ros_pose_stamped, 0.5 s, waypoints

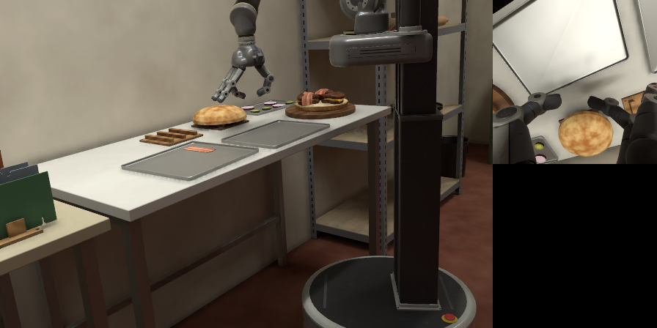R 441 -61 978, -1 0 -100, 85 52 -1, 43, tips 0 -34 158, 30 123 158, 0 32 160, -30 122 159. Base. Camera 135 1706 1252, 18 -94 -28, -98 -17 -8
pose: {position: {x: 0.4414, y: -0.0609, z: 0.9780}, orientation: {x: -0.487, y: -0.873, z: 0.003, w: 0.004}}
gripper: {position: 0.0428}
thumb: {thumb_x: 0.0000, thumb_y: -0.0344, thumb_z: 0.1579}
index: {index_x: 0.0303, index_y: 0.1233, index_z: 0.1584}
middle: {middle_x: 0.0000, middle_y: 0.0317, middle_z: 0.1599}
ring: {ring_x: -0.0303, ring_y: 0.1224, ring_z: 0.1591}
base: {forward: 0.0000, left: 0.0000, turn_left: 0.000}

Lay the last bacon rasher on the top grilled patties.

pose: {position: {x: 0.5427, y: 0.1100, z: 0.9614}, orientation: {x: -0.312, y: -0.950, z: -0.002, w: 0.002}}
gripper: {position: 0.0427}
thumb: {thumb_x: 0.0000, thumb_y: -0.0338, thumb_z: 0.1580}
index: {index_x: 0.0303, index_y: 0.1249, index_z: 0.1572}
middle: {middle_x: 0.0000, middle_y: 0.0310, middle_z: 0.1597}
ring: {ring_x: -0.0303, ring_y: 0.1256, ring_z: 0.1559}
